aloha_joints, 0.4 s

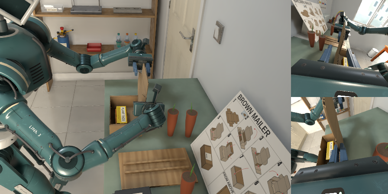R joints 55 38 -50 82 118 -70 -61, 522 -85 998, -3 90 -43, 100 -1 -9, 6. L joints 43 21 -17 78 106 -84 122, 535 82 1051, -1 -98 -17, -100 -1 8, 46. Torso joints 397. Base. Camera 381 -936 1609, 14 82 -55, 99 -14 5
[0.754, 0.373, -0.294, 1.370, 1.850, -1.464, 2.132, 0.42, 0.964, 0.670, -0.869, 1.424, 2.066, -1.216, -1.062, 0.05, 0.397, 0.000, 0.000, 0.000]

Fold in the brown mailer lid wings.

[0.765, 0.428, -0.257, 1.352, 1.890, -1.517, 2.144, 0.42, 0.963, 0.671, -0.869, 1.427, 2.064, -1.213, -1.061, 0.00, 0.397, 0.000, 0.000, 0.000]
